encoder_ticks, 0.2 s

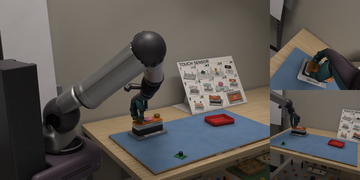R joints 62 53 73 110 -25 37 -53, 480 46 98, -1 -1 -100, 38 92 -1, 31, tips 15 24 125, 24 70 125, 6 70 125, -10 40 64, -21 40 57. Torso joints 687. Base. Camera -470 -787 571, 72 64 -26, 66 -75 -1
2752,2647,2882,3302,1758,2473,1445,31,15,24,125,24,70,125,6,70,125,-10,40,64,-21,40,57,687,0,0,2048

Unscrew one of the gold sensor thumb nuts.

2695,2433,2752,3421,1828,2210,1743,32,15,24,125,24,70,125,7,70,125,-10,40,66,-21,40,59,687,0,0,2048
